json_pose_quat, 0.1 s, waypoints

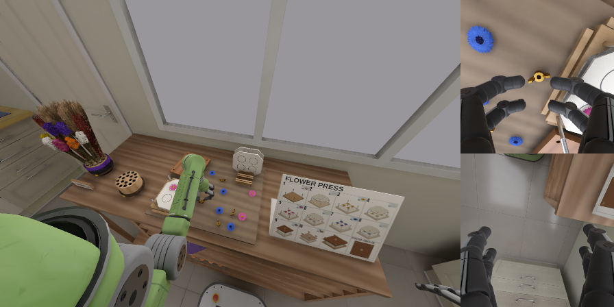R 236 -553 153, 0 0 -100, 98 22 0, 126, tips 18 -74 147, 18 74 147, -18 74 147, -18 -74 147. L 469 265 49, 1 0 -100, -33 94 0, 31, tips 18 23 130, 18 -24 131, -18 -23 131, -18 23 130. Base. Camera 111 19 758, 69 18 -70, 25 -97 0
{"right": {"position": [0.236, -0.553, 0.153], "rotation": [0.000, -0.624, -0.781, 0.000], "gripper": 0.126, "thumb": [0.018, -0.074, 0.147], "index": [0.018, 0.074, 0.147], "middle": [-0.018, 0.074, 0.147], "ring": [-0.018, -0.074, 0.147]}, "left": {"position": [0.469, 0.265, 0.049], "rotation": [0.003, -0.169, 0.986, 0.001], "gripper": 0.031, "thumb": [0.018, 0.023, 0.130], "index": [0.018, -0.024, 0.131], "middle": [-0.018, -0.023, 0.131], "ring": [-0.018, 0.023, 0.130]}, "base": [0.000, 0.000, 0.000]}

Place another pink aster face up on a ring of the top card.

{"right": {"position": [0.237, -0.552, 0.153], "rotation": [0.002, -0.619, -0.785, 0.000]}, "left": {"position": [0.455, 0.168, 0.042], "rotation": [0.001, -0.319, 0.948, 0.000], "index": [0.018, -0.023, 0.131], "ring": [-0.018, 0.022, 0.130]}}
